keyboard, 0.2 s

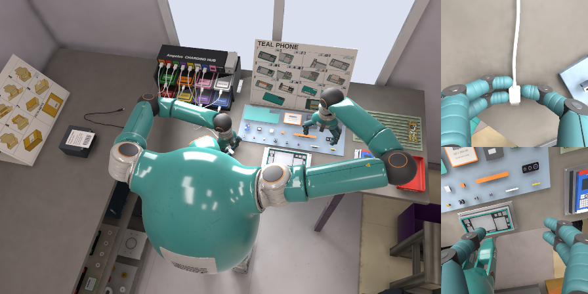R 270 1154 643, 0 100 -1, 92 0 -39, 85, tips 0 -51 146, 12 50 147, -12 50 147. L -82 1348 696, 5 100 -1, 80 -4 60, 12, tips 0 16 130, 12 -10 130, -12 -14 131. Base. Camera 1348, -8 88 47, 100 9 0

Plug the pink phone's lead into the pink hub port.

R> x1 L> x1 index 0 2 0
